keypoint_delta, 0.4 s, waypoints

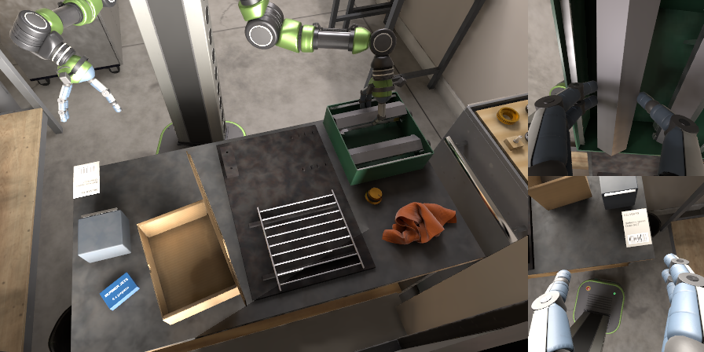R -495 763 661, 10 87 -49, -98 0 -21, 126, tips 0 -75 146, 12 74 147, -12 74 147. L 353 879 758, -1 100 1, 25 1 -97, 54, tips 0 38 145, 12 -33 146, -12 -32 146. Base. Camera 982, 0 86 51, 100 0 0

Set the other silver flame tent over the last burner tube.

R500500500 L500523500497500515504501486t500491499i500506499m500507499
